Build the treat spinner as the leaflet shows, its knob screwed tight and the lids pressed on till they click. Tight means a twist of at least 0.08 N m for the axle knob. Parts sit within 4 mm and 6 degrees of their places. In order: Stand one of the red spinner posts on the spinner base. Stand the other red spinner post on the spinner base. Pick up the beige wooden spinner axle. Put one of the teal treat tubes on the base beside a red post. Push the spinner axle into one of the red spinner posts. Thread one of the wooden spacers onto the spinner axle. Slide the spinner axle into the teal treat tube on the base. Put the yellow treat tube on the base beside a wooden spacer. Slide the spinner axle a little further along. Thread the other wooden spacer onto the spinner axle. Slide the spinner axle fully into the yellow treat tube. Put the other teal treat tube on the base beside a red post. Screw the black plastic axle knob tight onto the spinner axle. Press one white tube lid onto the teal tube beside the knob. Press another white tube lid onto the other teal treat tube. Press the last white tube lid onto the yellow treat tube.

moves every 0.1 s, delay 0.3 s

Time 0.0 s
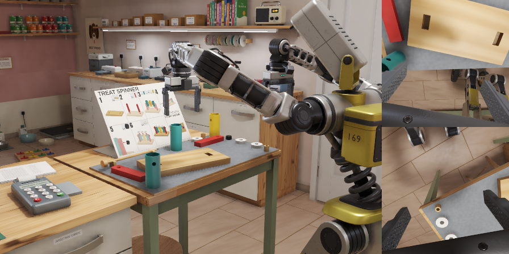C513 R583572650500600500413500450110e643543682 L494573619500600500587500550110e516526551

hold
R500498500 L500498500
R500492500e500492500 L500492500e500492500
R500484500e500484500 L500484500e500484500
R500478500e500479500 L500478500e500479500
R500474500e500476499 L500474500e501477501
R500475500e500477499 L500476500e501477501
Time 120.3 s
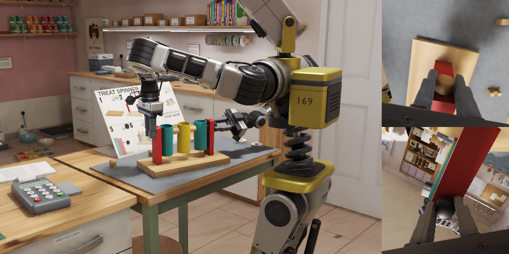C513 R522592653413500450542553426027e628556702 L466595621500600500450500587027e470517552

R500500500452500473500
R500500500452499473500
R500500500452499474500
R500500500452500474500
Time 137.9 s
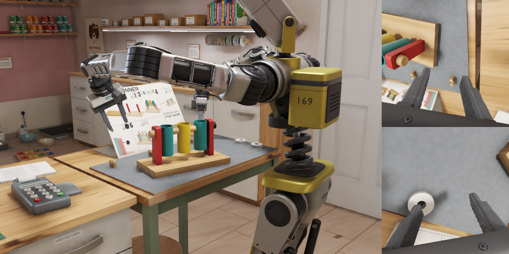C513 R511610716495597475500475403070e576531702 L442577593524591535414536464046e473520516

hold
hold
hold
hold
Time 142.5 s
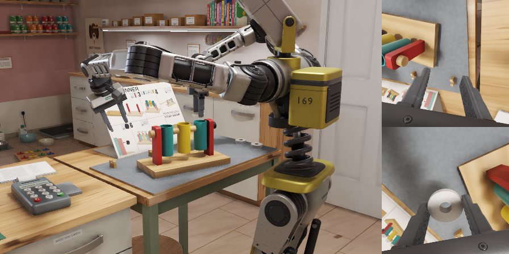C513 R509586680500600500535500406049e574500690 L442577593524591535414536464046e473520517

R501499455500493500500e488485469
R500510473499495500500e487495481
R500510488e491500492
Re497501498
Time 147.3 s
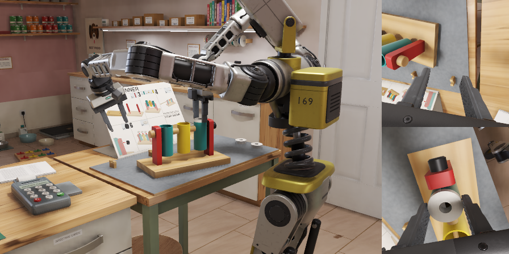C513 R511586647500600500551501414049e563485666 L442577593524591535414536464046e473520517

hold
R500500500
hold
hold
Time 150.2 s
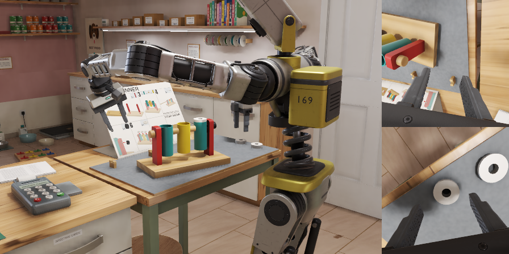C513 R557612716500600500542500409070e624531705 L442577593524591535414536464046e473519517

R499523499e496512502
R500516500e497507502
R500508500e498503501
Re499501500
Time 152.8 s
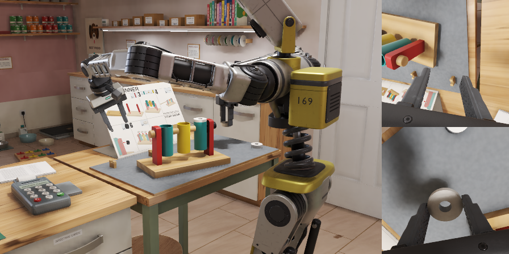C513 R538599694500600500544500410049e609531708 L442577593524591535414536464046e473520517

R490491490e482468486
R489492489500500500500e483476487
R488491489e485479488
R488491487e484480487
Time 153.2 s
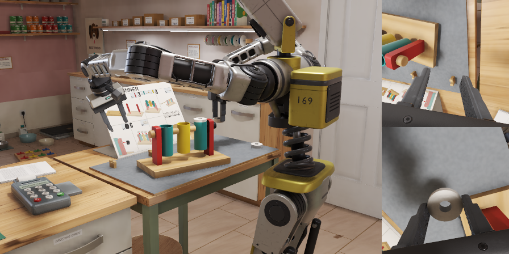C513 R530593685500600500545500411049e595512703 L442577593524591535414536464046e473520517

R480485478500499500500e474475479
R468478466e464470469
R461474459500498500500e460472464
R460474457e463479464
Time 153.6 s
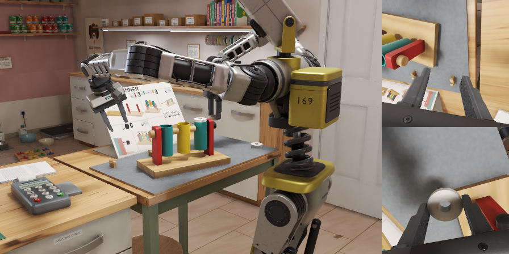C513 R525590680500600500545500411049e588503697 L442577593524591535414536464046e473520517

R461475457500499501500e466486465
R461476458500499501500e468492465
R461477457500498500500e468496465
R460479456e468501465
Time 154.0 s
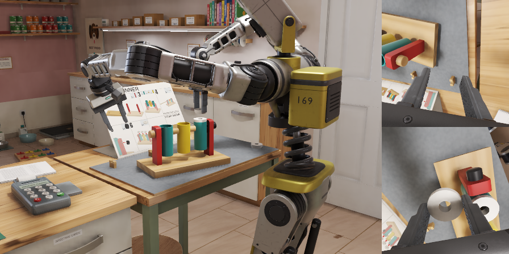C513 R509579662500600500547500412049e572491683 L442577593524591535414536464046e473520517

R459482456499499500500e467506464
R459485456499498501500e467512463
R465502462
R473522471
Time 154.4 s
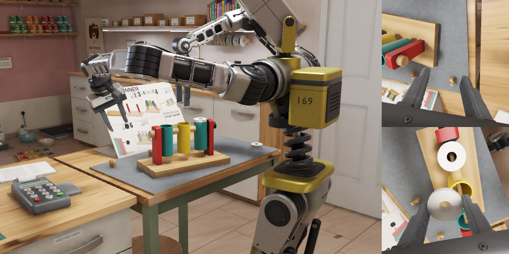C513 R492569643501600500549500413049e558490667 L442577593524591535414536464046e473520517

R484531485
R494530495e489511492
R500519500
hold
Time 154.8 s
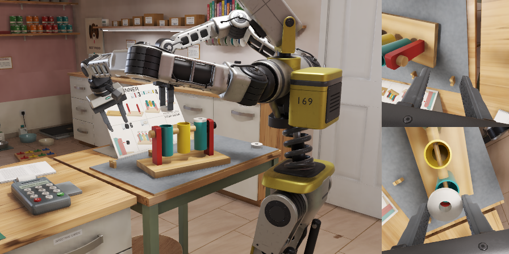C513 R479572628500600500550500414049e545497654 L442577593524591535414536464046e473520517

R500501501
hold
hold
R500503500499499505500e505492501
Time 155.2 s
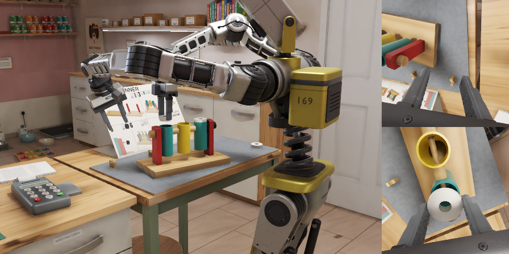C513 R478579628499600500550500414049e542500652 L442577593524591535414536464046e473520517

R500506500496499511500e512483503
R501505500493500515500e517480509
R501504500492500516500e518484514
R501504500493500513500e514490513
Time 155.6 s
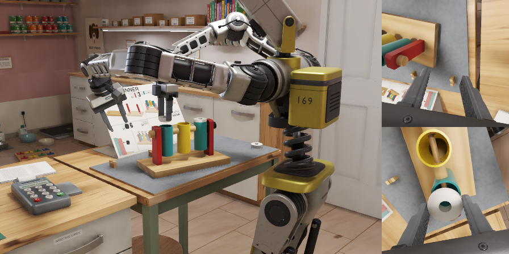C513 R478580628495600498551501414049e543499652 L442577593524591535414536464046e473520517

R501505500495500508500e508495509
R501504501497500504500e503498504
R500504501e500500502
R501502501
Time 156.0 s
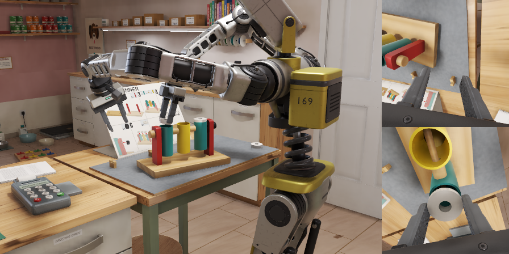C513 R479582628475596488551503414049e550492656 L442577593524591535414536464046e473520517

hold
R501501501502500496500
R501502500505500492500
R500502499506500489500
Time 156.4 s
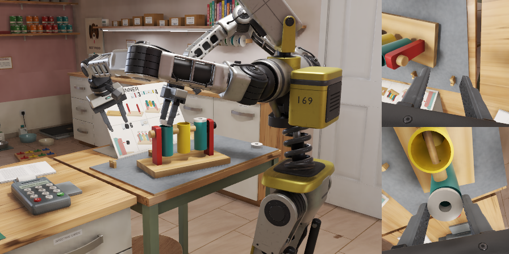C513 R479583628473595486551502414049e550492658 L442577593524591535414536464046e473520517

R500502499507500489500
R500503500506500490500
R500503500506500491500
R499502500505500492500
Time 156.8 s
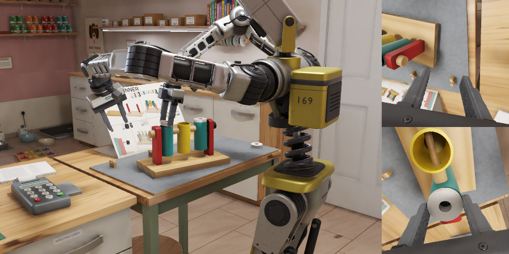C513 R479584628484598493551502414049e547493654 L442577593524591535414536464046e473520517

R499502500504501494500e492512495
R500502500502501496500
R500501500500500498500
R499500500e498504505
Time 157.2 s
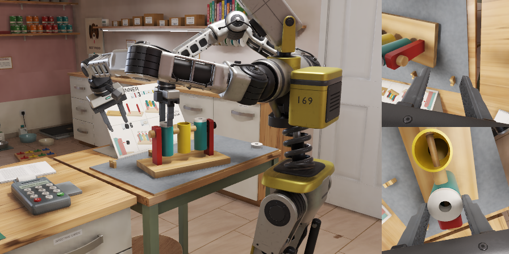C513 R479585628497600501551502414049e543498648 L442577593524591535414536464046e473520517

R499501500499500500500e498504506
Re499503504
hold
hold
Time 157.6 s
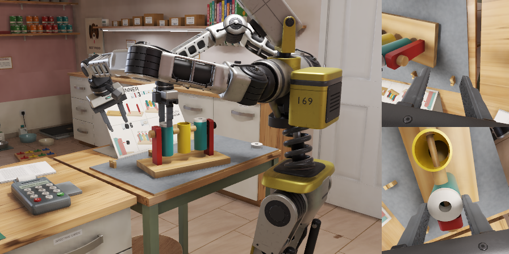C513 R479586628500600502551502414049e541501649 L442577593524591535414536464046e473520517

hold
R500503500499500499500
R500505500
R500506500
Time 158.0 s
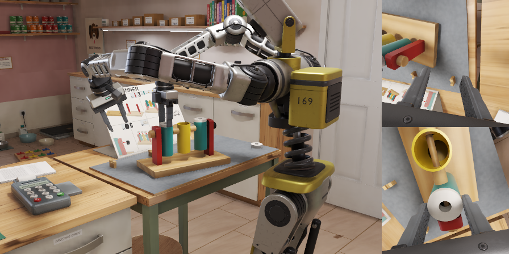C513 R479586628500600501550501414049e541501650 L442577593524591535414536464046e473520517

R500507500
R500509500
R500509500
hold
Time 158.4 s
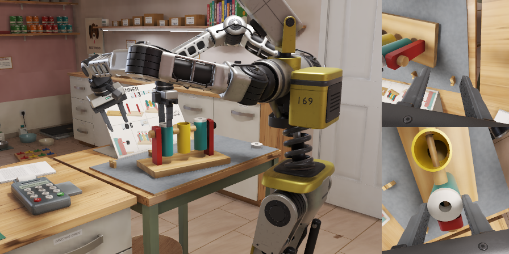C513 R479586628500600500550500414049e541502650 L442577593524591535414536464046e473520517

hold
R500507499
R500505499
R500504499
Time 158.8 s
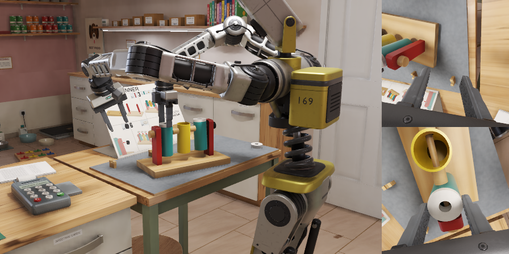C513 R479586628500600500550500414049e541502650 L443577593524591535414536464046e473520517

R500505499500500500517
hold
R500503500
hold
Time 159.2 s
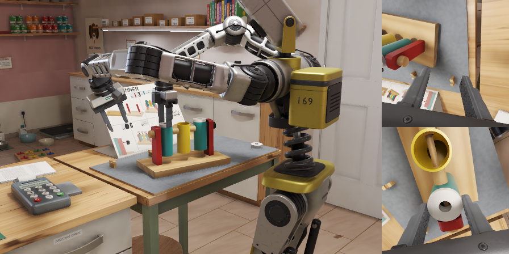C513 R478586628500600500550500414049e541502650 L442577593524591535414536464046e473520517

hold
hold
R496489504500500500504
R493479510
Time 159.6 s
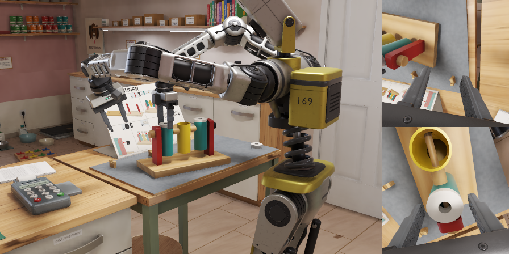C513 R479587628500600500550500414066e540503650 L442577593524591535414536464046e473520517

R495480528
R502489546500501500500
R516498554
R529503551500501500500
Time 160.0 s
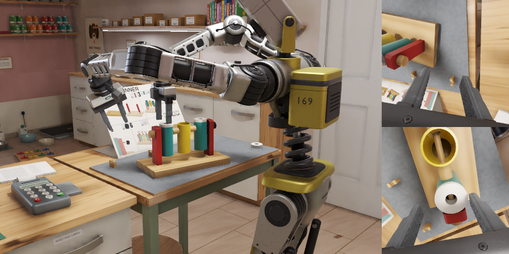C513 R477581631500600500550500414070e541502651 L442577593524591535414536464046e473520517

R537506546500501500500
R540508543500502500500
R543510541
R545510539500501499500e534489525
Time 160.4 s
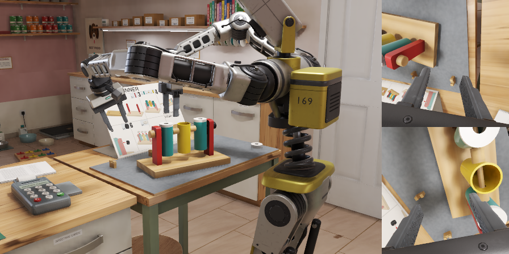C513 R485581653500600500549500413070e548498664 L442577593524591535414536464046e473520517

R546511537500501499500e534492524
R547513535e538500530
R548514533500502500500e544510536
R549515532e550517537
